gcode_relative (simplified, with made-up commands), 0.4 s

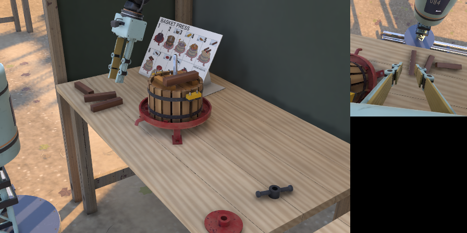R 554 -89 904, -35 -4 -93, -8 100 -1, 46. Camera -70 -1513 1531, 47 74 -47, 84 -54 0

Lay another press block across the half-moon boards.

G91 G1 X-8.9 Y17.5 Z-51.8
